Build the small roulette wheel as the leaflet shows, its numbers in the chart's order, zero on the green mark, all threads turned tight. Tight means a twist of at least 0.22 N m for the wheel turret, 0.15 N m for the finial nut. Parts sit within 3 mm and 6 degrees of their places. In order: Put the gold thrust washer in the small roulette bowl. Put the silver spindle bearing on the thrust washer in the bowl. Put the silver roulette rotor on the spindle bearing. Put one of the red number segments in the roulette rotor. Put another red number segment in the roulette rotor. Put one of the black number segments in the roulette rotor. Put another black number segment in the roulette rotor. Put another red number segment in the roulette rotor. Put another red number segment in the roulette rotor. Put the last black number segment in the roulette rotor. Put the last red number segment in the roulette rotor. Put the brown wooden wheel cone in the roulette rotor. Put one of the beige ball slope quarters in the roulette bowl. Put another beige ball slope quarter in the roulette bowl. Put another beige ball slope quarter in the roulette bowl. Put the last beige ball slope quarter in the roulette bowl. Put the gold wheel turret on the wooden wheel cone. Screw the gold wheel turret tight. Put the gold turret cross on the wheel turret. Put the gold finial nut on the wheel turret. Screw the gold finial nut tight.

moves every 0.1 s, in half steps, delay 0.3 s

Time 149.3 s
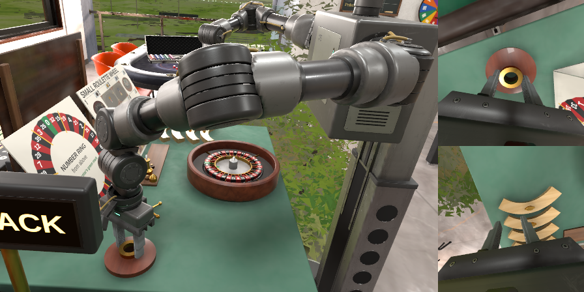C526 R496613565500600500498500400041e538522603 L459632378500600500415500552046e503529350

L551430579
L564444600
L575462611e483474539
L578478616e475484557
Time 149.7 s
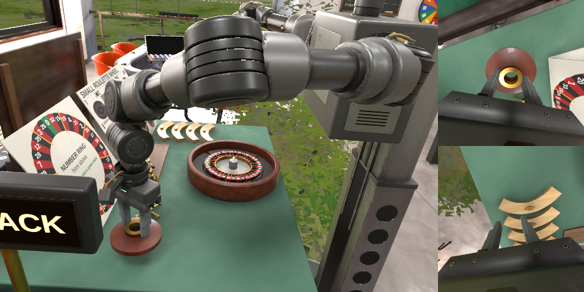C526 R496613565500600500498500400041e538522603 L463620384500600500415500552046e504520349

L580490620e470490571
L579496621e468496582
L579498618
L579498618
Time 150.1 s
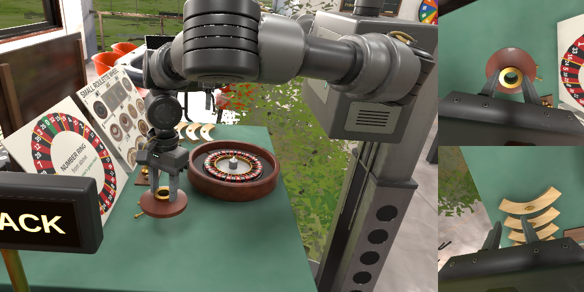C526 R496613565500600500498500400041e538522603 L477611404500600500415500552046e501515356

L578498616
L578498619
L576498617500500500500e487502630
L578498616e496500636
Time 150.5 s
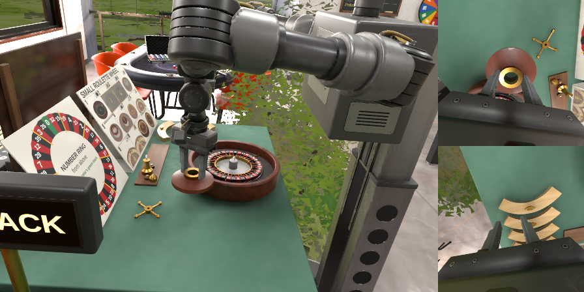C526 R496613565500600500498500400041e538522603 L492610428500600500415500552046e495515373

L572498608e505500627
L565498598
L554498579
L541500561
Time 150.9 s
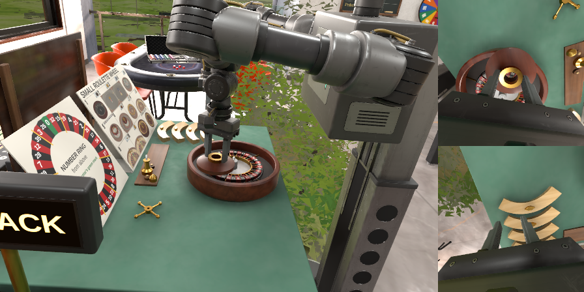C526 R496613565500600500498500400041e538522603 L508610451500600500415500552046e492515399

L529506541
L517512524
L508514511
L502512503
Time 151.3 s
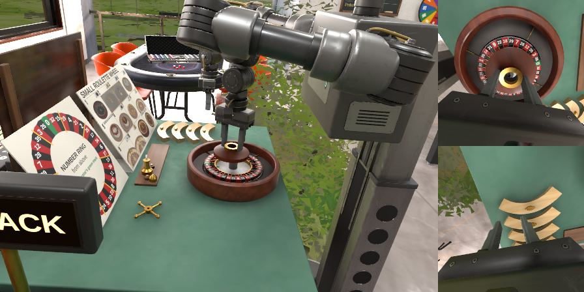C526 R496613565500600499498499400041e538522603 L518610466500600500415500552046e495516418

hold
hold
hold
L500506500
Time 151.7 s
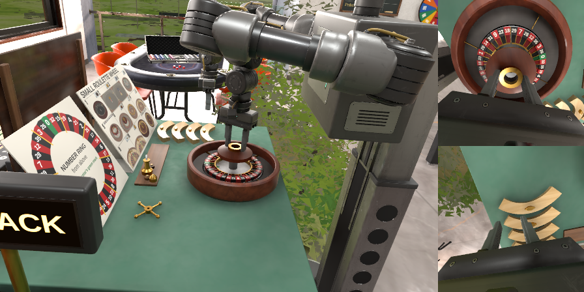C526 R496613565500600499498499400041e538522603 L521613471500600500415500552046e496519423

L497514500
L497520500
L498520501
L500518500
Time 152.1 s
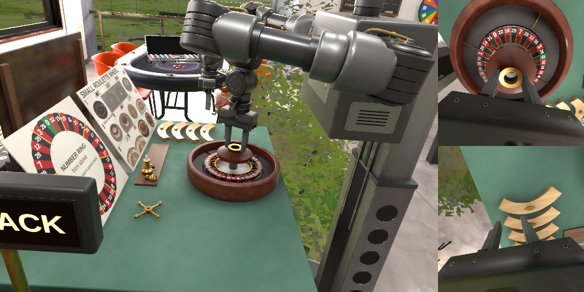C526 R496613565500600499498499400041e538522603 L521614471500600500415500552046e496519423

L500514500
L500510500
L500506500
L500504500
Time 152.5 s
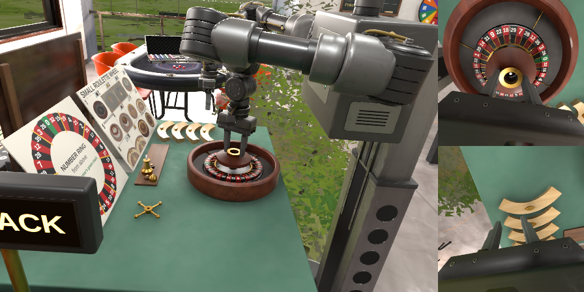C526 R496613565500600499498499400041e538522603 L521618471500600500415500552046e495522423

hold
hold
hold
L500504500
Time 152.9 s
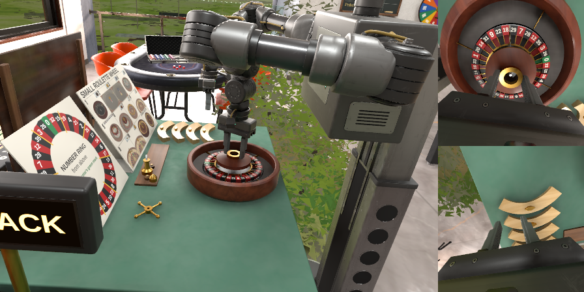C526 R496613565500600499498499400041e538522603 L521619471500600500415500552046e495524423

L500512500
L500518500
L500516500
L500514500
L500514500
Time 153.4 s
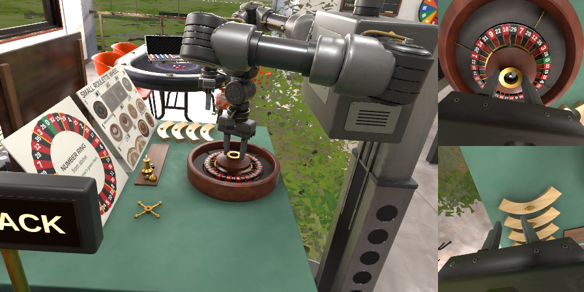C526 R496613565500600499498499400041e538522603 L521620471500600500415500552046e495525423

L500512500
L500510500
L500506500
hold
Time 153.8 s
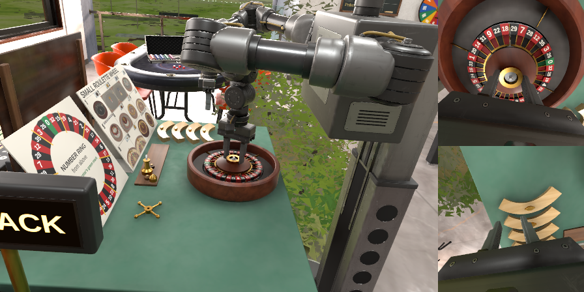C526 R496613565500600500498499400041e538522603 L521624471500600500415500552046e495528424

hold
L500500500500500500514
hold
hold
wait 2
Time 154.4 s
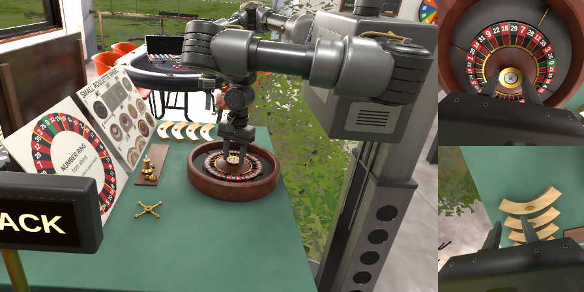C526 R496613565500600500498499400041e538522603 L521625471500600500415500552046e495529424

hold
R493500497502500499503 L502492499
R484502494 L500482497
R467506489 L499470498e498472494
R451508483 L497464492e500464493
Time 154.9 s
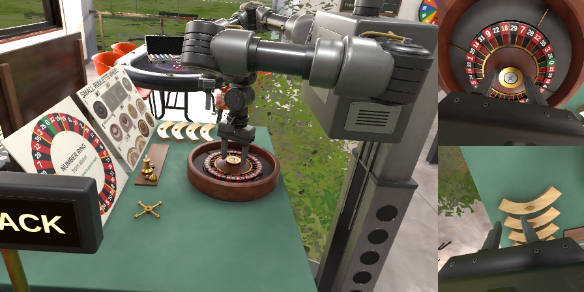C526 R496613565500600500498500400041e538522603 L521625471500600500415500552060e495529424

R429512477 L495466476500498500500
R413514471 L490472455500496500500
R396520464 L486482429500494500500
R386518461 L481484408500492500500
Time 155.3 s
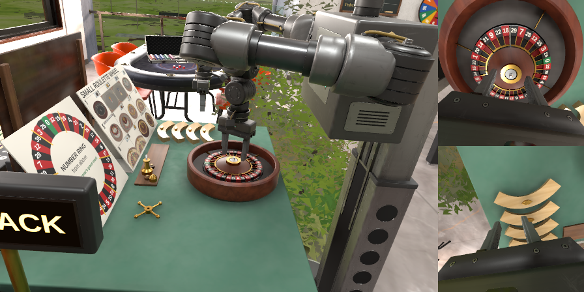C526 R491614563501600500498500400044e533522600 L521620471500600500415500552060e495524423

R389518461 L478488386500492500500
R402516466 L477492374500490500500
R421514473 L476496367500490500500e502488358
R436510479e462508433 L475496365499490498500e513488353
